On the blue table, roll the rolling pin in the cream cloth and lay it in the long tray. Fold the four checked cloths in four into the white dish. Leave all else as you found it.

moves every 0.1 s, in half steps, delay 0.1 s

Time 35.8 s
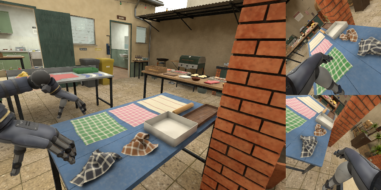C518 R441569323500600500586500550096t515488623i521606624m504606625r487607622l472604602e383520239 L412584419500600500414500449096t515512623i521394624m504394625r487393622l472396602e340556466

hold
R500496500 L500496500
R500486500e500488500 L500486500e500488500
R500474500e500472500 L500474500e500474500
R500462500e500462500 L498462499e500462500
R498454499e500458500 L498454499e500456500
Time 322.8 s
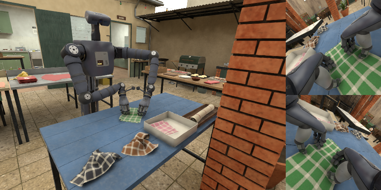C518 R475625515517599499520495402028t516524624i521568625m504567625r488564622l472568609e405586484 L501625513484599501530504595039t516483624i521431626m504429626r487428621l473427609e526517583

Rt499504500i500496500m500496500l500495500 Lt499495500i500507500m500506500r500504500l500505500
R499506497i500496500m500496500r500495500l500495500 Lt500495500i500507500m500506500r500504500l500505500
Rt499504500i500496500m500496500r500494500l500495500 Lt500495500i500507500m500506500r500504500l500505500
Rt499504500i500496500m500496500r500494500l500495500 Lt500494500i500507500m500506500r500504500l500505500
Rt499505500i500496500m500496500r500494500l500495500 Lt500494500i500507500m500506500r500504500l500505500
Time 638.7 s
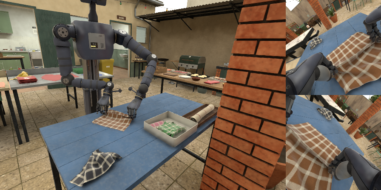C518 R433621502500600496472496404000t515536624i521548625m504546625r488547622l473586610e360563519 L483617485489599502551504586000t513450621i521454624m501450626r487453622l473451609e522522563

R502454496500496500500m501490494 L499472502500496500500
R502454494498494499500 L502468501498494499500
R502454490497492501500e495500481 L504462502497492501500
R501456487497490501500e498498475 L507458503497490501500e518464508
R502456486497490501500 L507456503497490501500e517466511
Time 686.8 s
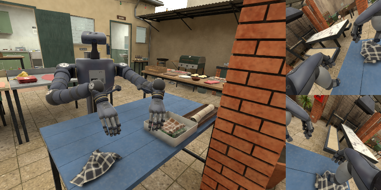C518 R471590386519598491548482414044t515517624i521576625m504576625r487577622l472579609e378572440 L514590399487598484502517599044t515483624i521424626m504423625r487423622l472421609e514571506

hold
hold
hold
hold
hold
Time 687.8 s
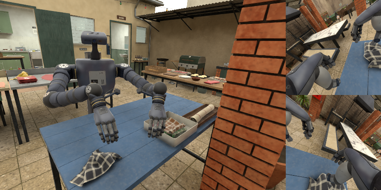C518 R471589384519598491547482414044t515517624i521576625m504576625r487577622l472579609e379572438 L513589395487598484503517598044t515483624i521424626m504423625r487423622l472421609e515571502

R494500498t500501500r500499500l500499500 L495500502t500499500i500501500r500503500l500503500
R491508490501500503500t500506500i500498500m500499500 L493508497t500493499i500505499m500502499
R483508489501498503500t500501500i500499500 L482508497499498497500t500497500i500503500m500503500
R473506486500498504500t500504500i500498500m500498500 L470504500497496497500t500493499i500504499r500501500
R462508482502498505500t500498500i500500501m500499500 L459506500497496497500t500501500i500499500
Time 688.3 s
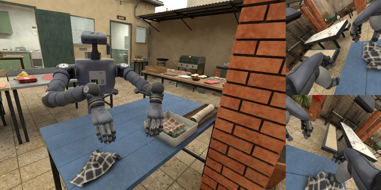C518 R466591381517598491549484414039t515521624i521575625m504575625r487576622l472578609e376573437 L508591395489598482502518598035t515477624i521428625m504426625r488426622l472424609e514573503

R458514476501496507500 L451510497498496495500i500499500m500501500
R457520473501496507500 L449516492498496495500
R456520471501496507500i500500499 L453516489496496494500
R460518472501496507500 L455516488498494495500
R460520472501498507500 L454516485497496497500
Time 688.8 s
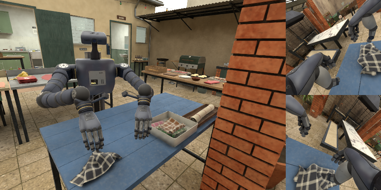C518 R455596374511599493553488416041t515519624i521575625m504575625r487576622l472578609e370573436 L496595393495598480499520598038t515479624i521427625m504427625r488426622l472424609e511577501

R462524473501498507500 L456516481497498497500
R462526471501498507500 L457520478500498496500
R464526472502498505500 L458522476502496496500
R466528473502498505500 L460520477500498496500
R469524476500498504500 L466518479500498496500
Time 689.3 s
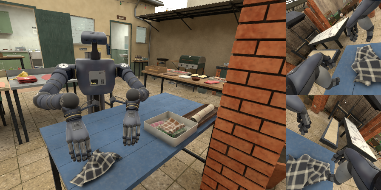C518 R445603367505600495555493417041t515518624i521575625m504575625r487576622l472578609e366574436 L485600387499598479497521598038t515479624i521427625m504427625r488426622l472424609e502579496

R477520482500498504500 L475514481
R486514487 L484508487
R494508493 L490506493499500497500
R496502498
hold
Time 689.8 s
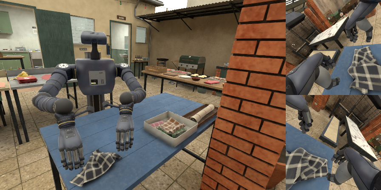C518 R441606363503600496556494417041t515518624i521575625m504575625r487576622l472578609e365574436 L480603384501598479497521598038t515479624i521427625m504427625r488426622l472424609e498578494

hold
hold
Rt500504500i500496500m500496500r500496500l501496500 L500500500502502501500t500498500i500501500m500501500r500502500l500502500
R500502500 L496502498502504501500t501491499i500505499m500503499
R500504500500504500500t499500500i500499500m500501500l500497500 L493502497502508501500t500498500i500501500m500501500r500502500
R501506498500506500500t500507499i500498500m500499500 L491506496503514499500t500491498i500505499m500503499
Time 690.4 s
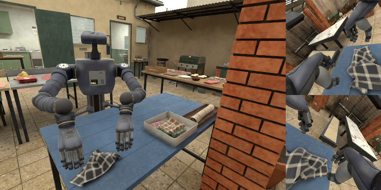C518 R440607363503600495555494417035t515521624i521572625m504572625r487572621l473574609e365574436 L480603383500598480499520598030t516475624i521430625m504429625r488428621l472426609e498578493

R501508498500508500500t500501500i500499500 L489510495504518500500t499503501i500499501m500500501
R499514497500508500500t501506499i500497500 L485512494506522500500
R499516497500510500500t500499500i500501500m500501500 L483514493506524500500m500499500
R499518497500510500500t500498500i500500501m500500501 L483514495505524498500
R501520498499510502500m500499500 L484516496504524500500
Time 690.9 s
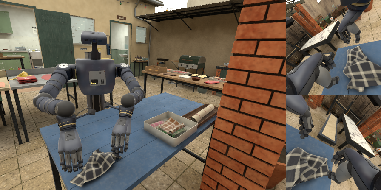C518 R440610363503600495548494412032t515524624i521571625m504572625r487572621l472574609e366576437 L475607382497599486520515597033t515477625i521429626m504429625r488429621l472426609e494575490

R501522498499510502500m500499500e504502502 L486516496506524500500
R503524499502508501500 L486518496507524499500
R503524499502508501500 L486518496505524498500e475470481
R503524499500508500500 L487518499503520499500e479476482
R503520499500508500500 L492514499503516499500e479478489
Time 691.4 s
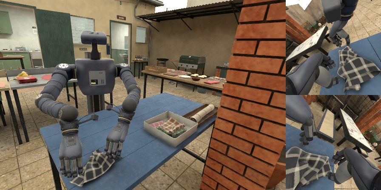C518 R441617362502600496540495409033t515523624i521571626m504571625r487572621l472574609e368577438 L472612381496600491541510591033t515477625i521429626m504429625r488429621l472426609e487569485

R503514499 L494510500503510499500e483482493
R503508499500502500500 L498504499501506498500
hold
L499500502
hold
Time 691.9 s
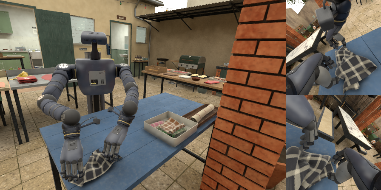C518 R441619362502600496538496408033t515523624i521571626m504571625r487572621l472574609e370578438 L471613381496600493547508588033t515477625i521429626m504429625r488429621l472426609e484566484

R500500500
hold
R500502500 L500502500
R500504500 L500506500
R500510500 L500514500
R500516500 L501520498
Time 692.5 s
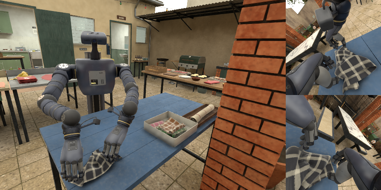C518 R441620362502600496538495408033t515523624i521571626m504571625r487572621l472574609e370578438 L471614381496600493546508588033t515477625i521429626m504429625r488429621l472426609e484567484

R501518498 L501524498e494494500
R501516498 L500520500e496496498
R501512498 L503514499e496498500
R500506500 L500510500e494498500
L500504500e497498503
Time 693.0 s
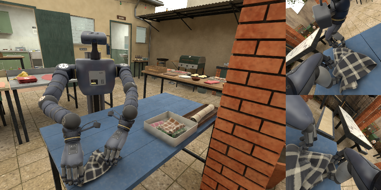C518 R442624361501600496538496408033t515523624i521571626m504571625r487572621l472574609e371580439 L471620381496600493546508588033t515477625i521429626m504429625r488429621l472426609e482566483

hold
hold
hold
R500502500
R500506500
R500510500
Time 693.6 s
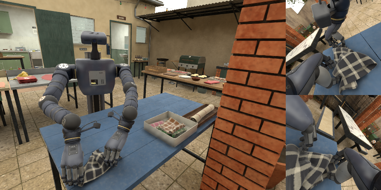C518 R442625361501600496538495408033t515523624i521571626m504571625r487572621l472574609e371580439 L471620381496600493546508588033t515477625i521429626m504429625r488429621l472426609e482566483

R500512500
R500514500
Rt500500501
hold
hold
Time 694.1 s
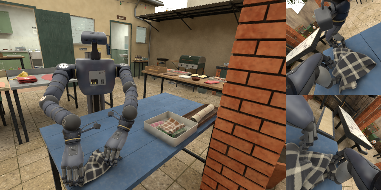C518 R442625361502600496538495408033t514523624i521571626m504571625r487572621l472574609e371580439 L471620381496600493546508588033t515477625i521429626m504429625r488429621l472426609e481565483

R498512499
L501502498
hold
Rt501500500
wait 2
Rt501505500i500493499m500495500r500495500l500495500
hold
Rt500505500i500494500m500495500r500495500l500495500
Rt500505500i500496500m500495500r500495500l500495500
Rt500505500i500495500m500495500r500495500l500495500
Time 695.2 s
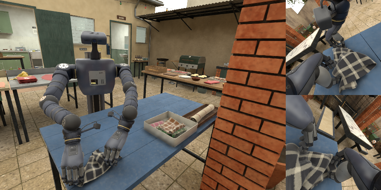C518 R442625361502600496538496408023t515526624i521564625m504565625r487566622l472568609e371580439 L471620381496600493546508588033t515477625i521429626m504429625r488429621l472426609e481566483

Rt500505500i500495500m500495500r500495500l500495500
Rt500505500i500495500m500495500r500495500l501495500
Rt500505500i500495500m500495500r500495500l501495500
Rt501505500i500495500m500495500r500495500l500495500
Rt501506500i500494500m500494500r500495500l500495500
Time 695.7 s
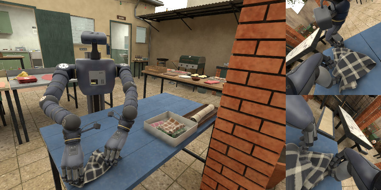C518 R442625361502600496538495408010t514532625i521556626m504557626r487558622l473560609e371580439 L471620381496600493546508588033t515477625i521429626m504429625r488429621l472426609e481566483

Rt501506500i500494500m500494500r500495500l500495500
Rt500506500i500494499m500494500r500495500l500495500
Rt500506500i500495499m500494500r500495500l500495500
Rt500506500i500497499r500495500l500495500
Rt500507499r500496500
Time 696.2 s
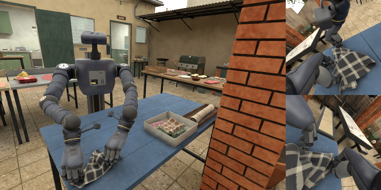C518 R442625361502600496538495408000t514538625i521549625m504548626r487550622l472552609e371580439 L471620381496600493546508588033t515477625i521429626m504429625r488429621l472426609e482565483

R498512499t501508499m500499499
Rt501511497i499496498m500497498
Rt503524490i498487495m501493496
Rt505536480i498479490m501490494
Rt507539477i498475488m501489494
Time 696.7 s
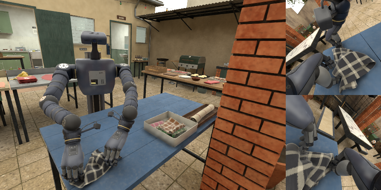C518 R442625361502600495538495408000t514544624i520551626m504546625r487547622l472549609e371580439 L471620381496600493546508588033t515477625i521429626m504429625r488429621l472426609e482566483

Rt506537477
hold
R499510502
hold
hold
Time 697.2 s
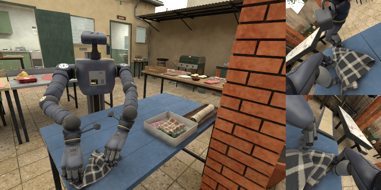C518 R442626361502600495538495408000t514546623i522550626m505545625r487547622l472549609e371580439 L471620381496600493546508588033t515477625i521429626m504429625r488429621l472426609e482565483

hold
hold
R497512501
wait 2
Lt500494500i500506500m500504501r500505500l500505500
hold
Lt500494500i500507500m500505500r500505500l500505500
Lt500495500i500507500m500506500r500505500l500505500
Lt500496500i500507500m500506500r500505500l500505500
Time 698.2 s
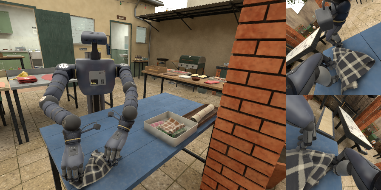C518 R442626361502600495538495408000t514546623i522550626m505545625r487547622l472549609e371580439 L471620381496600493546508588019t515470625i521437626m504435626r488435622l472433609e481566483

Lt500495500i500507500m500506500r500505500l500505500
Lt500495500i500507500m500506500r500505500l500505500
Lt500495500i500507500m500506500r500505500l500505500
Lt500495499i500506499m500506499r500505500l500506500
Lt500495500m500506500r500505500l500506500
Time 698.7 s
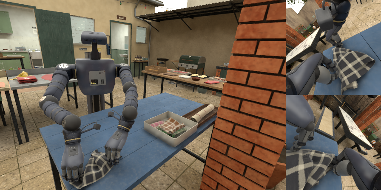C518 R442626361502600495538495408000t514546623i522550626m505545625r487547622l472549609e371580439 L471620381496600493546508588003t515463625i521447626m504444626r488442622l472440609e481565483

Lt500496500m500505500r500505500l500506500
Lt500496500r500504500
Lt501494498i500504499m500502499r500503500
Lt502482493i499510496m500505497
Lt502479491i499513495m500506497
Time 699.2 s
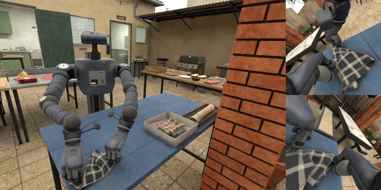C518 R442626361502600495538495408000t514546623i522550626m505545625r487547622l472549609e371580439 L471620381496600493546508588000t515458624i521449626m504450625r488449622l472447609e482565483

Lt502488496i499508497m500503499
Lt502489496i498510497r500504500l500504500
Lt504475487i497518492m501506496
Lt506464478i496525487m501510494
hold
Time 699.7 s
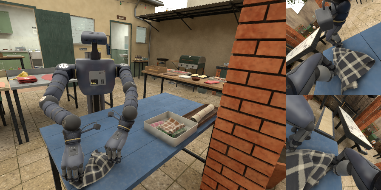C518 R442626361502600495538495408000t514546623i522550626m505545625r487547622l472549609e371580439 L471620381496600493546508588000t513455623i520450626m504451624r487453622l472450609e482565483

Li498524488
Lt505485493i498510495m503504498r500496500l500498500
Lt503492496i499506497m502503499l500496500
Lt502495498i500504499m502502500
Lt502495497i501505499m500503499
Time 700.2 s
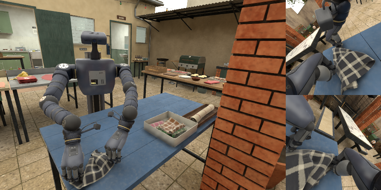C518 R442626361502600495538495408000t514546623i522550626m505545625r487547622l472549609e371580439 L471620381496600493546508588000t513451621i522451625m503450625r488450622l472448609e482565483

Lt501500499r500504500l500502500
Lt503487494i498512495m501506497l500504500
Lt505473485i496518491m502509495
Lt506468481i495518490m502510494
L501502498t506470482
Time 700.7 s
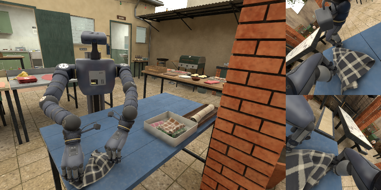C518 R442626361502600495538495408000t514547623i522550626m505545625r487547622l472549609e371580439 L471620381496600493546508588000t514450621i522455624m504450625r487453622l472451609e482565483

Li497519489m501512493
Li497519490m500513494
Lt504482490i499509495m501508496r500496500l500496500
Lt502498498i501501499m502503499
L499502497t500508502i500495502m502500500
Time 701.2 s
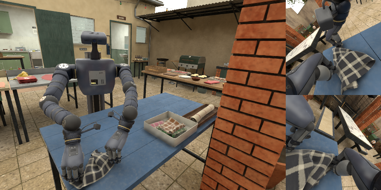C518 R442626361502600495538495408000t514547623i522550626m505545625r487547622l472549609e371580439 L471620381496600493546508588000t514448620i524455623m503450625r488451622l473448609e481565483

Lt501492496i497506498m501506498r500503500l500502500
L499500497t502489495r500502500
L501498498t501502500i498500500m500497499r499494501l498495501
L501496498t500520503i498484502m499485500r499481502l499486501
L501492498t500528504i498476502m500481501r500480501l500479500
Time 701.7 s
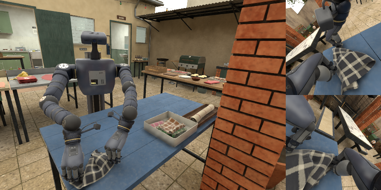C518 R442626361502600495538495408000t514547623i522550626m505545625r487547622l472549609e371580439 L471620381496600493546508588000t514449620i523453625m503448625r487447622l471446610e480565482

L499488497t502527505i499478501m501485501r501488499l501485499
L499484497497502501500i499487500m501492500r501493498l501491499
L497484497m501496499
L498488499500500500500e512490498
L499490497
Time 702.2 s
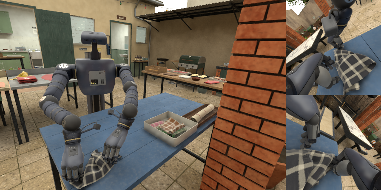C518 R442626361502600495538495408000t514547623i522550626m505545625r487547622l472549609e371580439 L470616380495600492547510588033t515477624i522429626m504429625r488429621l472427609e483563483

L501494498
hold
hold
L498500499
hold
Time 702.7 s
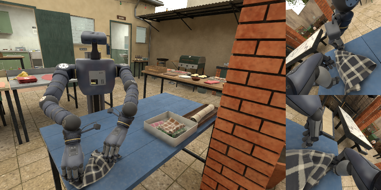C518 R442626361502600495538495408000t514547623i522550626m505545625r487547622l472549609e371580439 L470614380496600492547509588033t515477624i522429626m504429625r488429621l472427609e483563483

hold
hold
hold
Le503490499
hold
Le505484498
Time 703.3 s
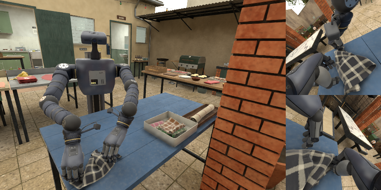C518 R442626361502600495538495408000t514547623i522550626m505545625r487547622l472549609e371580439 L470614380496600492547509588033t515477624i522429626m504429625r488429621l472427609e484561483

hold
Le502484496
hold
Le501486498
hold
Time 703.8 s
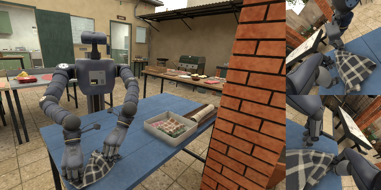C518 R442626361502600495538495408000t514547623i522550626m505545625r487547622l472549609e371580439 L470614380496600492547509588033t515477624i522429626m504429625r488429621l472427609e484558482

Le497486497
hold
Le495486496
hold
L501500498e493488495
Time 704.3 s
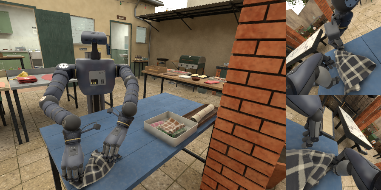C518 R442626361502600495538495408000t514547623i522550626m505545625r487547622l472549609e371580439 L470614380496600492547509588033t515477624i522429626m504429625r488429621l472427609e483554482

Le492488494
hold
hold
L499502497500498500500
L496504498502494501500
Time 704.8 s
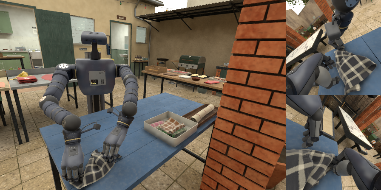C518 R442626361502600495538495408000t514547623i522550626m505545625r487547622l472549609e371580439 L470614380496600492546509588033t515477624i522429626m504429625r488429621l472427609e482553481

L493508497503492499500
L491510496503490497500
L489514495505486498500
L492518494505484498500
L495522496504488500500
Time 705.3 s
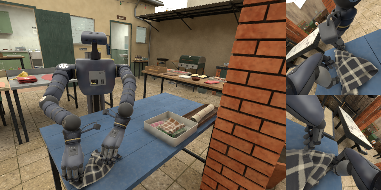C518 R442626361502600495538495408000t514547623i522550626m505545625r487547622l472549609e371580439 L468618380498600495535505593033t515477624i522429626m504429625r488429621l472427609e479553480

L498522495502492501500
L502522494
L503522497501498498500
L504520500
L503514499
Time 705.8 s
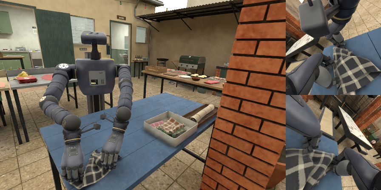C518 R442626361502600495538495408000t514547623i522550626m505545625r487547622l472549609e371580439 L468623379499600496532504595033t515477624i522429626m504429625r488429621l472427609e474560480

L501508498e480520502
L499504497e477518503
Le485510500
hold
L503502499
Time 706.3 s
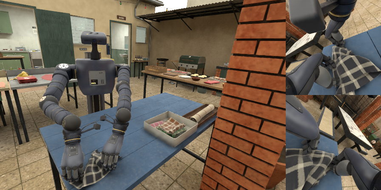C518 R442626361502600495538495408000t514547623i522550626m505545625r487547622l472549609e371580439 L468624379499600496532504595033t515477624i522429626m504429625r488429621l472427609e470564480

hold
hold
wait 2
L500506500
L500508500
L500506500
